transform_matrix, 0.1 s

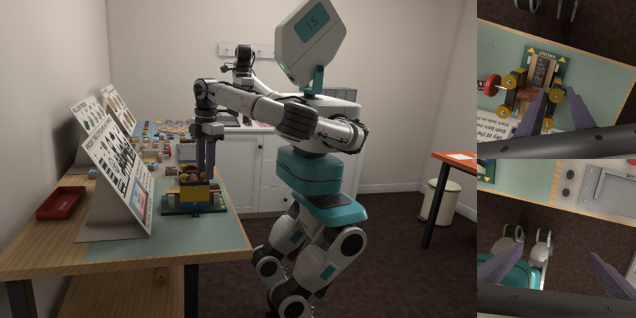R 262 -216 1081, 0 0 -100, 0 -100 0, 128. L 484 137 973, 0 0 -100, -35 94 0, 40. Base. Camera 676 1054 1327, -30 -90 -31, -95 29 5
right matrix: 1.000 -0.002 0.000 0.262 -0.002 -1.000 0.002 -0.216 0.000 -0.002 -1.000 1.081; gripper: 0.128
left matrix: -0.938 -0.346 -0.003 0.484 -0.346 0.938 -0.002 0.137 0.004 -0.001 -1.000 0.973; gripper: 0.040
base: 0.000 0.000 0.000

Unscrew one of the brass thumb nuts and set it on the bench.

right matrix: 1.000 -0.002 0.001 0.261 -0.002 -1.000 0.002 -0.216 0.001 -0.002 -1.000 1.082
left matrix: -0.990 -0.143 -0.004 0.484 -0.143 0.990 -0.001 0.137 0.004 -0.001 -1.000 0.973; gripper: 0.000
